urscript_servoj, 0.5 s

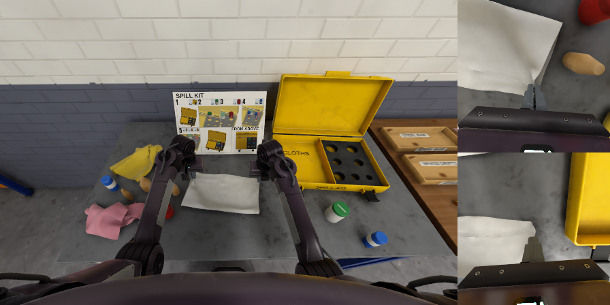R joints 10 -3 -8 90 -17 -97 24, 507 -134 56, 6 0 -100, 1 -100 0, 0. L joints 17 -3 -1 79 -29 -95 32, 534 159 38, 1 0 -100, -1 100 0, 2. Torso joints 862. Base. Head 0 52. Camera 132 0 716, 62 0 -79, 0 -100 0
servoj([0.1744, -0.0494, -0.1447, 1.5729, -0.2888, -1.6900, 0.4222]) # right
rq_move(255) # right
servoj([0.3003, -0.0546, -0.0253, 1.3702, -0.5041, -1.6657, 0.5507]) # left
rq_move(251) # left
set_torso([0.862])
set_base([0.000, 0.000, 0.0000])
set_head([-0.0003, 0.8990])

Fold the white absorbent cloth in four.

servoj([0.1730, -0.0495, -0.1444, 1.5747, -0.2890, -1.6908, 0.4221]) # right
rq_move(247) # right
servoj([0.3449, -0.0337, -0.0513, 1.2644, -0.4830, -1.6094, 0.5517]) # left
rq_move(245) # left
set_base([0.000, 0.000, 0.0003])
